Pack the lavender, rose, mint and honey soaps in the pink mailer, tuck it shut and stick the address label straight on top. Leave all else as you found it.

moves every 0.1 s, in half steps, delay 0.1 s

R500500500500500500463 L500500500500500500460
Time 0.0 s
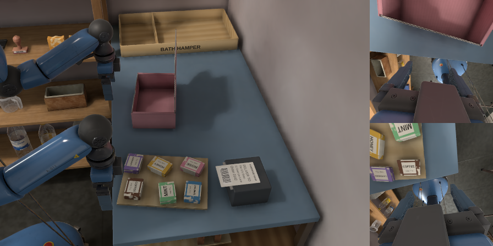C544 R451706392500600500508500400094e381670361 L436706501500600500508500400094e368671467

R514502515500506500500 L509496495499506499460
R532506538500518500500 L523488487499514496460
R551512559500528500500 L538484479497524494500
R566516572500534500500 L546482474496530493460
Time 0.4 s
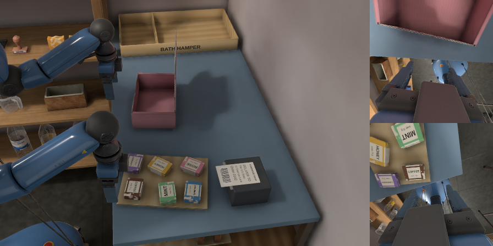C544 R456707397500600500498500400067e385668363 L439704499502600499500499400081e369670467

R570516579500536500500 L551478472495532491460
R569514581501536499500 L549476471496532490462
R569514581501536499500 L549476471496532490500
R568514579501536499500 L548476469495534491500
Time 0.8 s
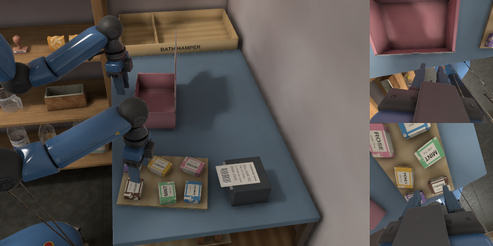C544 R472711415499600500471499404057e400660374 L451699493508600495476497403023e375669468

R558512566501532499500 L549476468495534491500
R543508550501524499500 L551478470496532490500
R526504531501514499500 L549476468496532490500
L547476468496532490500
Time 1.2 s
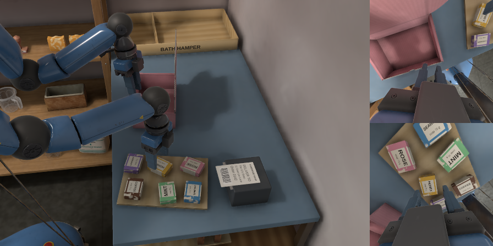C544 R483713428499600500452499412057e415646385 L462694486513599489451496413021e383666469

L547474468496532490500
L545474469495532491500
R500500500 L539480475496526493500
L528486483497520494500
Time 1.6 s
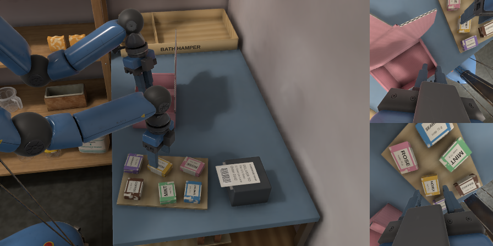C544 R483713428500600500451500413057e416645386 L472689479516597482431498427021e391663470

L516492491499512496500
R500498500 L506496497
hold
hold
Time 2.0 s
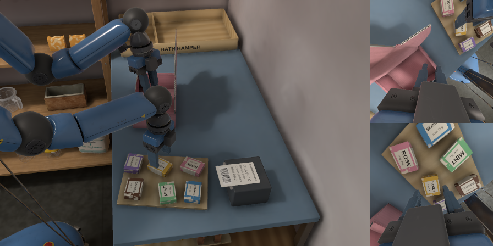C544 R484713428500600500451500413057e416644386 L475687477516597480426499433021e394661470

hold
hold
R499526499
R499548499500502500500
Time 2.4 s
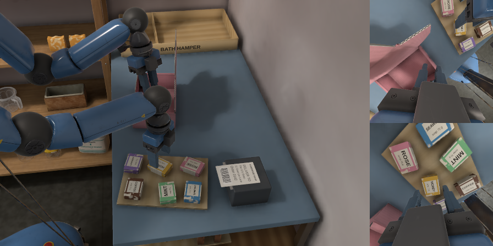C544 R484714428500600500451500413057e416644386 L475687477517597480426499432021e394661470

R499550499
R500538500500500500485
R499524501
R500508500
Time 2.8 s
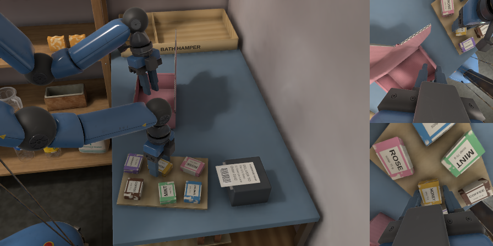C544 R483724428499600500450500413057e419642388 L475687477517597480426499432021e394661470

hold
R499500499
hold
hold
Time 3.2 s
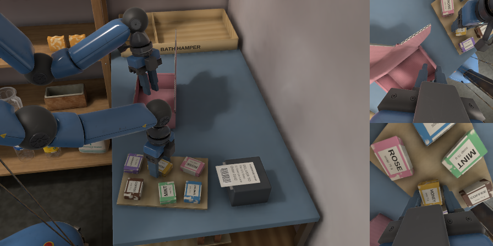C544 R483725428500600500450500413053e419641388 L475687477517597480426499432021e394661470

hold
hold
R499476501500498500494
R497450500500492500500
R487436498500480500500
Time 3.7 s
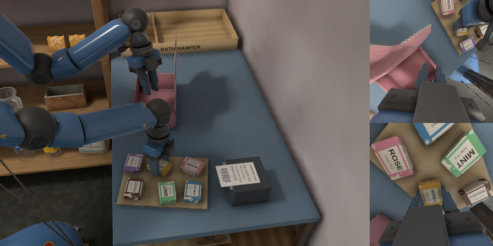C544 R483723428500600500451500413046e418642387 L475687477517597480426499432021e394661470

R473434495500470500500
R463438496500468500500
R461446496500468500500
R468460494499474501500
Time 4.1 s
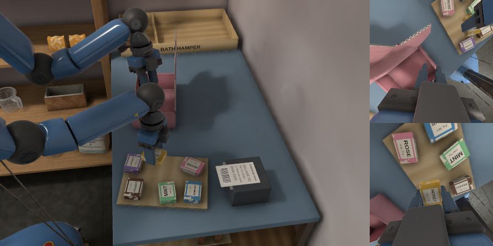C544 R478709427500600500469501405046e411650384 L475687477517597480426499432021e394661470

R478474496499482501500
R489486500
R497496500
hold
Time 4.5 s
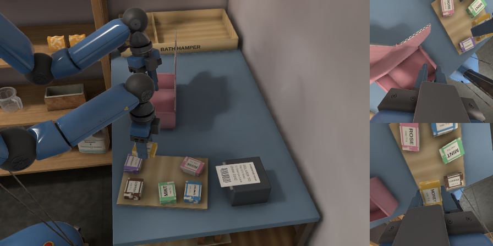C544 R473702427500600500482500402046e407653383 L475687477517597480426499432021e394661470

hold
hold
B502507503
B504518507
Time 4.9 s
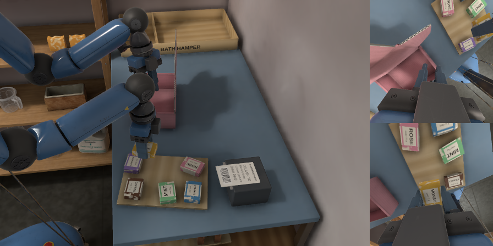C544 R473702427500600500482500402046e407653383 L475687477517597480426499432021e394661470

B507531512
B510541517
B512550521
B513557523
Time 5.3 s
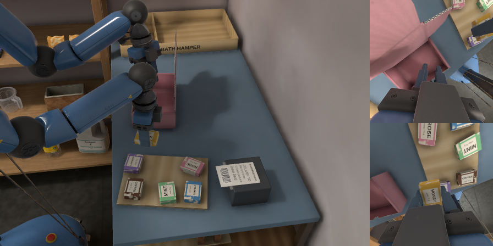C544 R474702442500600501486501401046e410653397 L474687493517597482429500430021e393661484

B513560524
B513559524
B513556523
B512552521
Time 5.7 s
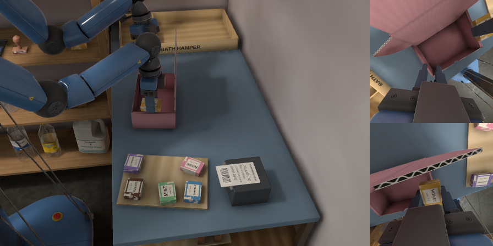C544 R475703481500600500493500400046e414653430 L471688531519597482434499425021e391661515

B510545518
B508535515
B506524511
L499496490 B503512505
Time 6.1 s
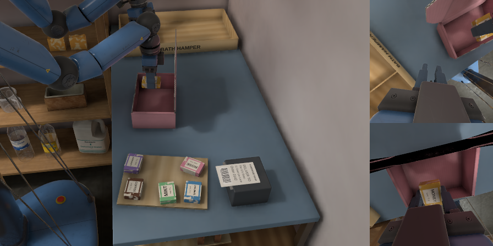C544 R473703510500600499499499400046e415653455 L466688560520597483439499421021e387661539

hold
hold
hold
hold
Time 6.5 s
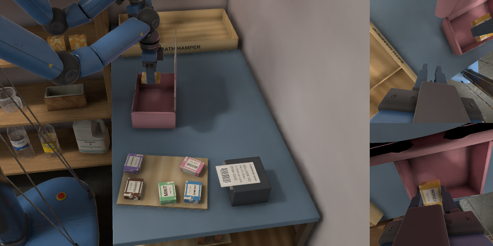C544 R472702514500600500500500400046e415653459 L465687563520597483439499421021e386661542

hold
R498504507 B500500500
R499522501
R500544494
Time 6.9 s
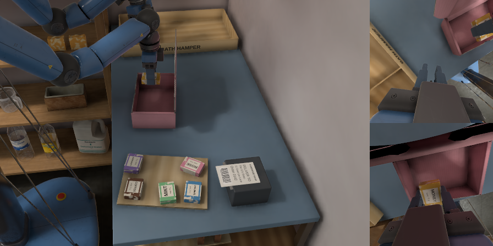C544 R472703514500600500500500400046e415653458 L465688563520597483439499421021e386661542

R502566493
R502578496
R500570500
R500554503
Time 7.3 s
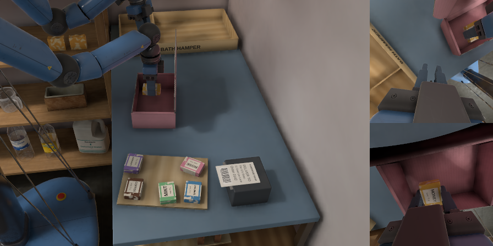C544 R472717512500600500499500400046e415653458 L465687562520597484439499421021e386661542

R499538501
R499524499500498500512
R499512499
R500504500
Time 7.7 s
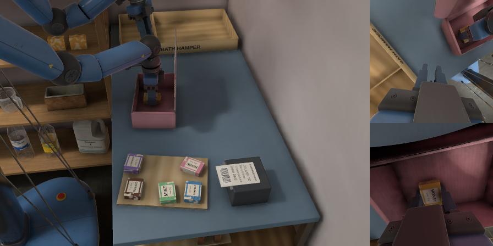C544 R472726513500600500500500400046e415653459 L465688563520597483439499421021e386661542

R499504499
hold
hold
hold
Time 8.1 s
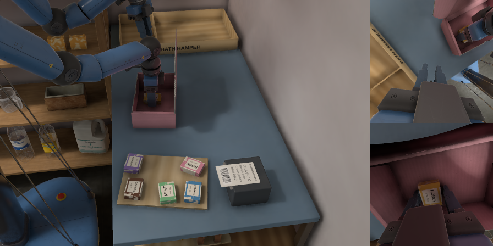C544 R472727513500600500500500400058e416652459 L465687563520597484439499421021e386662542

hold
hold
hold
R500468500
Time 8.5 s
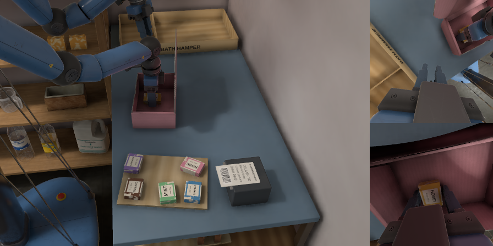C544 R472727513500600500500500400058e416652459 L465687563520597484439499421021e386661542

R501434499500500497500
R500412492503502492500
R502400482505502485500
R506396468508504479500
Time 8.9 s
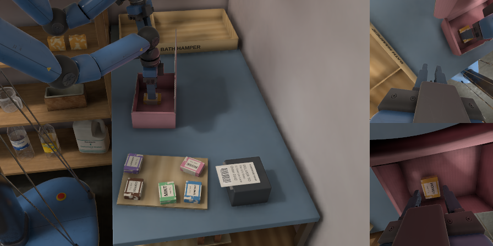C544 R473714512503600501500501400058e413655456 L465688563520597483439499421021e386661542

R510400458508508476500
R515404448508510476500
R517408441508512476500
R518412434508514476500
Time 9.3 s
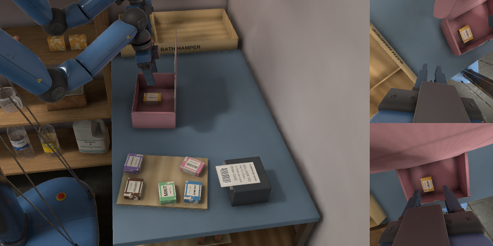C544 R475692504520598507496508400058e407661449 L465687563520597484439499421021e386661542

R520416430508516476500
R523420425507518478500
R524424420508518479500
R528432415506520480500
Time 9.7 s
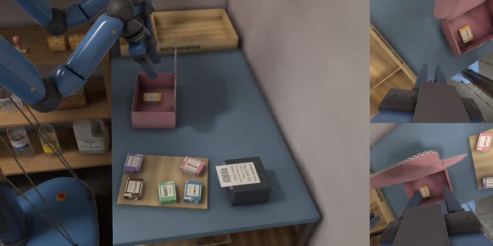C544 R479673488539592510486516402058e404664442 L465687563520597483439499421021e386661542

R532444408504520483500
R541466405502518490500
R548490404500518497500
R553520413498516507500
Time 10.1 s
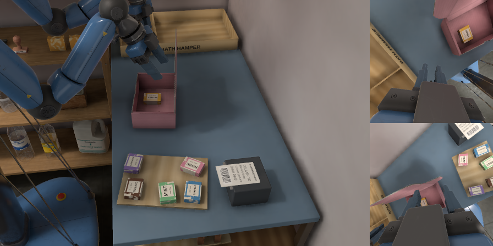C544 R486661468550586507475522406058e405665436 L465687563520597484439499421021e386661542

R553548424498512515500
R547570433499508520500
R538582441499506523500
R532586446499506525500
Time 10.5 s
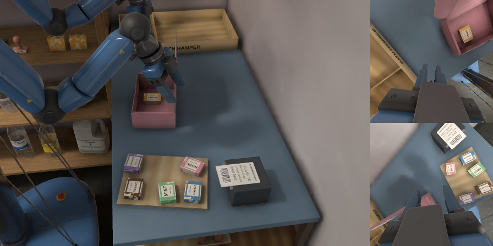C544 R497671451542591502464519409058e411664431 L465687563520597484439499421021e386661542

R528588447499504525500
R523590449500504524500
R520592451499504525500
R519592453499502525500
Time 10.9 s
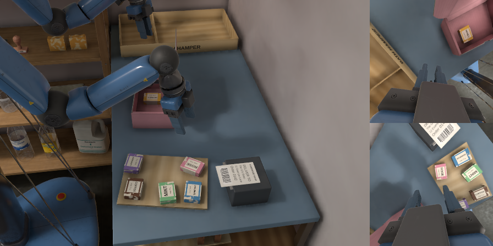C544 R504691438523597501458511410058e416662426 L465687563520597484439499421021e386661542

R520588457499500525500
R517572468498498521500
R512548481498498515500
R505522490
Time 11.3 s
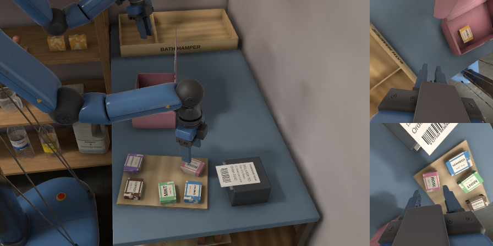C544 R508710429504600500456501410058e426656424 L465687563520597484439499421021e386661542

R501504499
R499500501500500500500
hold
hold
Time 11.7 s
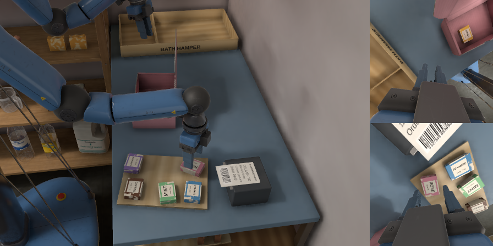C544 R509713428500600499456500410058e429654423 L465687563520597484439499421021e386661542

R500524503
R498548504
R497550503
R499540501500500500484
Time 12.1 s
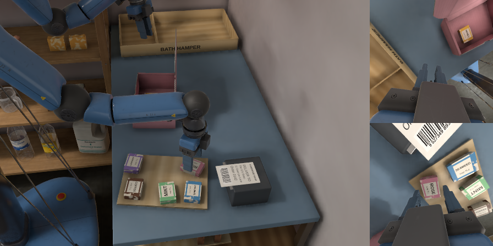C544 R509719429500600500456499410058e429654423 L465687563520597484439499421021e386661542

R500524500
R500508500
hold
hold
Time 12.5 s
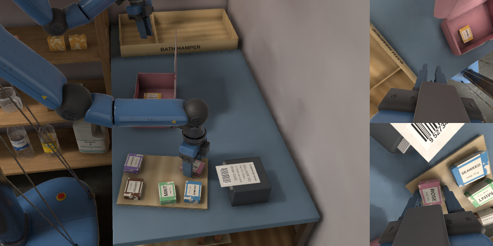C544 R509725429500600499456499410057e430653424 L465687563520597484439499421021e386661542

hold
hold
R500500500500500500494
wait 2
R494470503501498499500
R487440509503494497500
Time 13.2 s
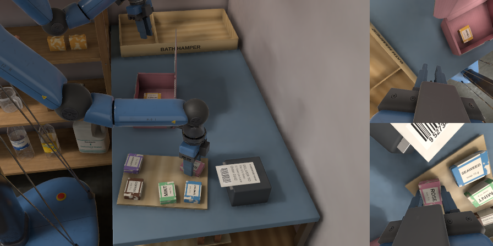C544 R508724429500600500457500410046e430653424 L465687563520597484439499421021e386661542

R462434527503488494500
R436440545505484493500
R421454559506482492500
R419468566505482493500
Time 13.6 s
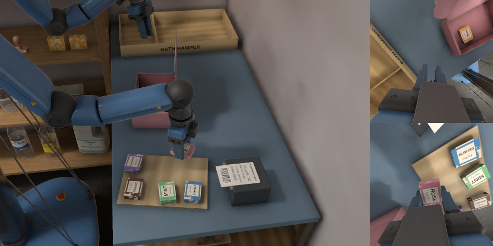C544 R499710436505600503466505406046e419660425 L465687563520597484439499421021e386661542

R425478575504482496500
R433482584504482499500
R447488593501482501500
R458492599497482503500
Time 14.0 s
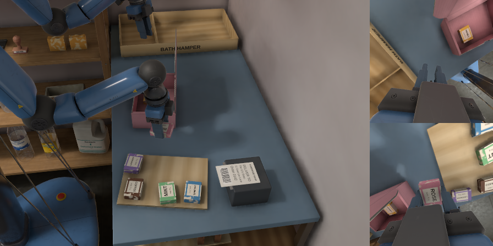C544 R483705453508599506479508403046e405667428 L465687563520597484439499421021e386661542

R465494603494482505500
R472498605494484508500
R475502602494486508500
R476506598494486505500
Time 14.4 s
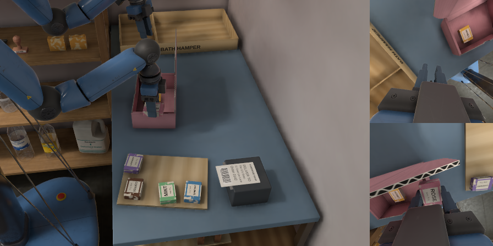C544 R476705476503600502491502400046e406665436 L465687563520597484439499421021e386661542

R481508577496488504500
R486506553500490503500
R493502528
hold
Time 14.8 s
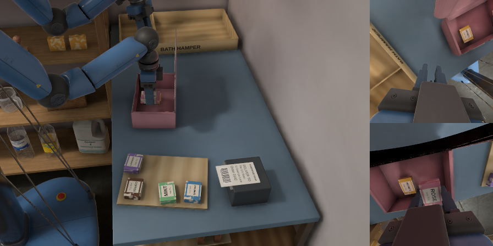C544 R472706492500600500500500400046e409662445 L465688563520597484439499421021e386661542

hold
hold
R501530499
R500562500
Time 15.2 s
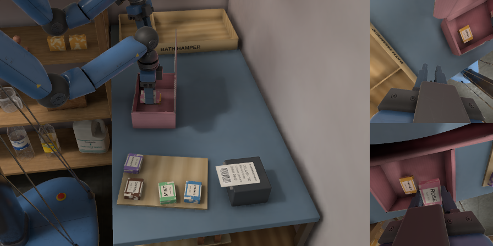C544 R472707492500600500500500400046e409662445 L465687563520597484439499421021e386661542

R500574500
R500572500
R500556500
R500534500499500499512
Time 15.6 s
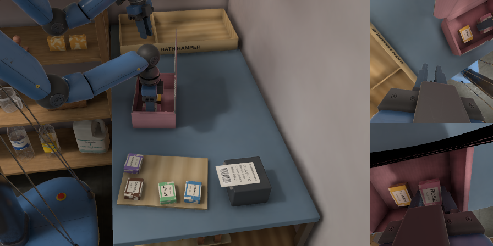C544 R472723492499600500500500400046e408662445 L465687563520597484439499421021e386661542

R500516500
R499506499
R499502499
R500500500
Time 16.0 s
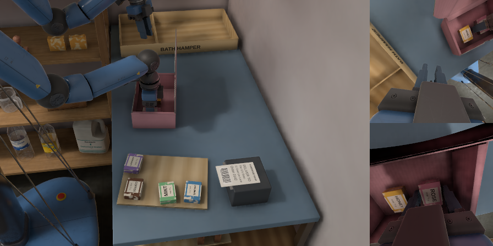C544 R472727492500600499500499400058e408662445 L465687563520597484439499421021e386661542

hold
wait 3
R500470500
R499440499500498500500
R497430497501490499500
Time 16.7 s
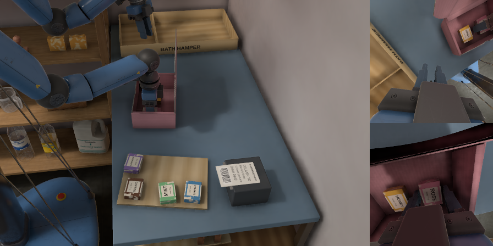C544 R473724492500600499500499400058e408662445 L465687563520597484439499421021e386661542

R497432494500480500500
R499444487500472500500
R498458480499466499500
R496470472499464499500
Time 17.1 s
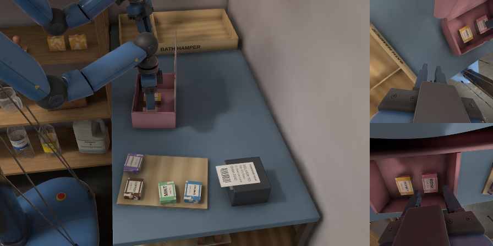C544 R472710491501600500514500401058e408662444 L465687563520597484439499421021e386661542

R496474463501464499500
R493482454501464499500
R494488449499464499500
R494494443499464499500
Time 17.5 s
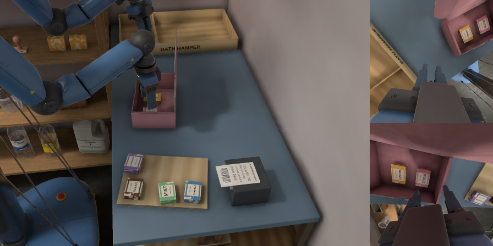C544 R471704483502600501541500409058e405665440 L465687563520597484439499421021e386661542

R493498439499464499500
R491504435499464501500
R490508433499464501500
R489512432499464499500
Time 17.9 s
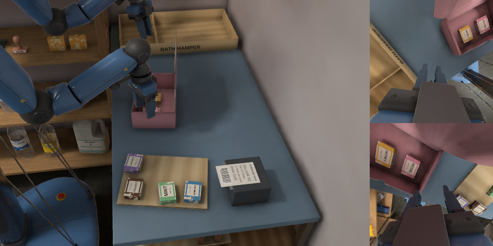C544 R470703469503600501565499424058e400668433 L465687563520597484439499421021e386661542

R489514432499464499500
R487516430499466501500
R487518430497466503500
R489520432497464503500
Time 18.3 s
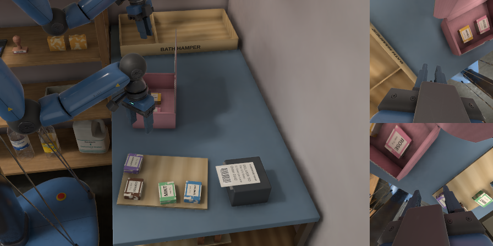C544 R467707454502600502583499444058e393670427 L465687563520597484439499421021e386661542

R489518432499464501500
R487518433499464501500
R488518437497466500500
R491514449497472500500
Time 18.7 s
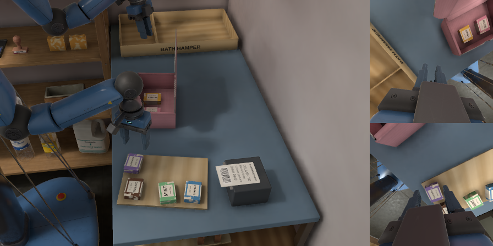C544 R464711438500600501595500469058e388671422 L465687563520597484439499421021e386661542

R493510466499482501500
R495504483499490501500
R499500496
hold
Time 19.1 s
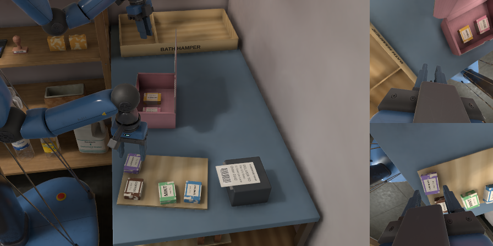C544 R463713430500600500599500484058e385672421 L465687563520597484439499421021e386661542

hold
R499524501500502500500
R499548501
R499552501
